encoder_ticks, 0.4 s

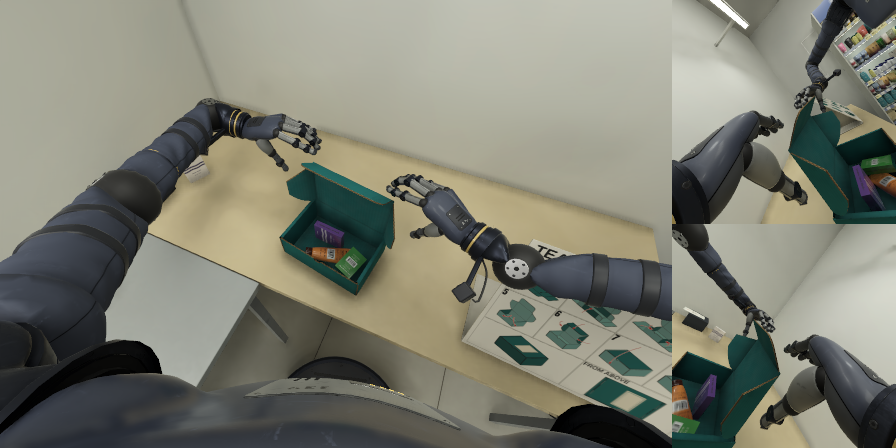R joints 68 63 -110 122 -73 -28 137, 462 -93 242, 47 54 -70, 46 52 72, 96, tips 15 -12 123, 21 104 125, 4 106 125, -13 107 122, -28 102 104. L joints 59 27 -53 35 139 -96 -102, 583 156 244, -13 -71 -70, 12 69 -72, 96, tips 15 12 123, 21 -105 124, 4 -106 126, -13 -107 122, -28 -104 102. Torso joints 823. Base. Head 7 58. Camera 118 8 720, 53 7 -85, 12 -99 0
2816,2762,791,3438,1212,1730,3603,96,15,-12,123,21,104,125,4,106,125,-13,107,122,-28,102,104,2714,2354,1440,2449,3627,958,887,96,15,12,123,21,-105,124,4,-106,126,-13,-107,122,-28,-104,102,823,0,0,2048,2128,2708

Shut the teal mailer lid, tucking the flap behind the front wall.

2802,2662,780,3377,1257,1683,3561,96,15,-12,123,21,106,124,4,106,125,-13,107,122,-28,105,102,2650,2360,1449,2557,3621,1038,897,96,15,12,124,21,-105,125,4,-106,126,-12,-106,122,-28,-104,102,823,0,0,2048,2128,2708
